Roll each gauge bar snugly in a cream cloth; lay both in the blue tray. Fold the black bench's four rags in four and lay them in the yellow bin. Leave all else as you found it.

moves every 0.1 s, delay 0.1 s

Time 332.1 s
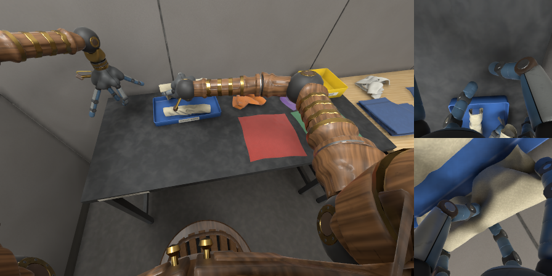C554 R469640438484556581471419550027t500481679i616499676m499527680r382500676e581584360 L391638408500600500420500560036t500528679i646500658m500472679r356500659e362539311 E490554

hold
hold
hold
hold
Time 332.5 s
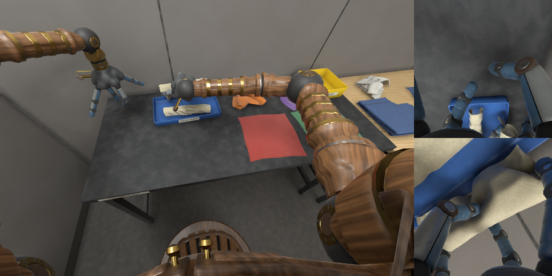C554 R469640438484556581471419550027t500481679i616498676m499527680r382500676e581584360 L391638408500600500420500560036t500528679i646500658m500472679r356500659e362539311 E490554

R501499500
R501499501501500500500
R500500502
R500501502501500501500
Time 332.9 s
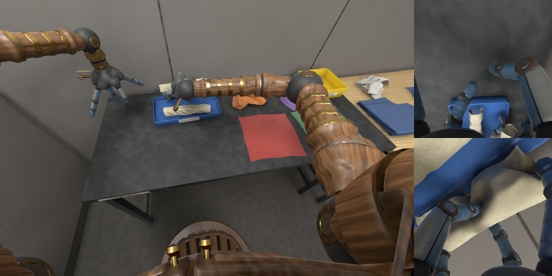C554 R469640439484556582471418550027t500481679i616498676m499527680r382500676e581585360 L391638408500600500420500560036t500528679i646500658m500472679r356500659e362539311 E490554

R500502502
R501503502
R501503500500500500500
R501502498498500499500
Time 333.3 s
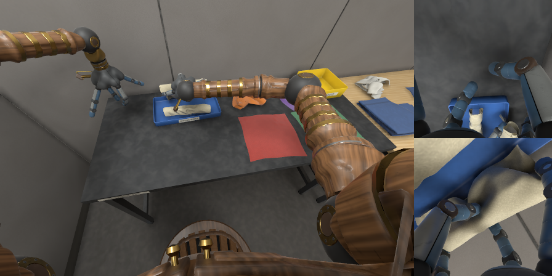C554 R468643440484555582472418550027t500481679i616498676m499527680r382500676e581586360 L391638408500600500420500560036t500528679i646500658m500472679r356500659e362539311 E490554

R501502496497500499500e497498501
R502502495496500500500e498497501
R502502495495500499500e498496501
R502501495494500499500e495495502
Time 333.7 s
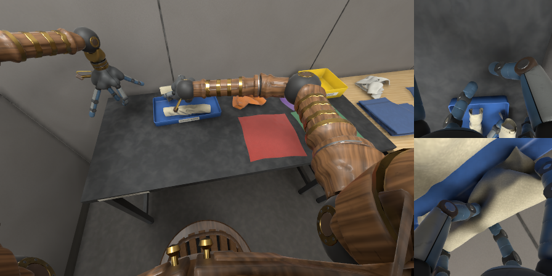C554 R469645439484560579471421554027t500481679i616498676m499527680r382500676e580585360 L391638408500600500420500560036t500528679i646500658m500472679r356500659e362539311 E490554

R502501494493500499500
R502501494493500499500
R502501494493500499500
R502501494493500498500
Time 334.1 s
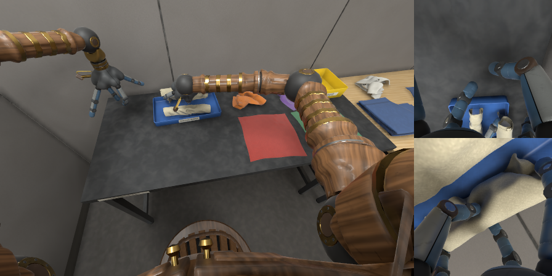C554 R469647437486568572469428562027t500481679i616498676m499527680r382500676e580583361 L391638408500600500420500560036t500528679i646500658m500472679r356500659e362539311 E490554

R502500495492500498500
R502500495492500499500
R502501495492500499500
R502501495492500498500
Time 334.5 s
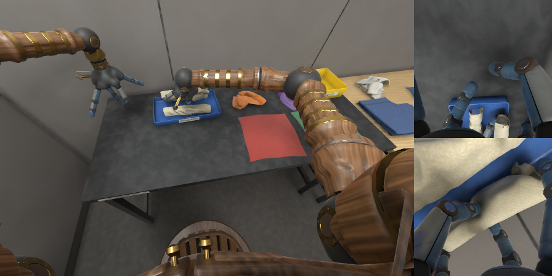C554 R469648435487576563467437570026t500481679i616498676m499527680r382500676e579582361 L391638408500600500420500560036t500528679i646500658m500472679r356500659e362539311 E490554

R501500495493500499500
R501500495494500499500e492497502
R501500496496500499500e493495502
R501498497498500500500e495499501
